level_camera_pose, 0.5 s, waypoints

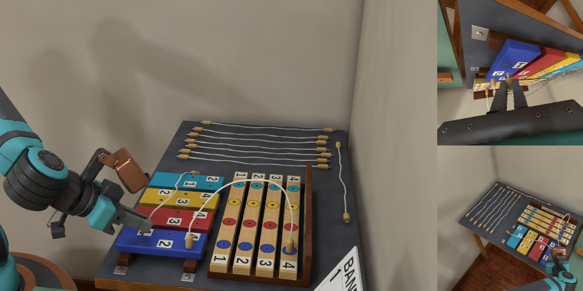R -146 563 834, 71 62 34, -43 0 90, 13. Base. Camera 642, 0 43 90, 100 0 0
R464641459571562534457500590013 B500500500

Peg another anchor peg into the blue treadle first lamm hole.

R463644458571562534457500590000
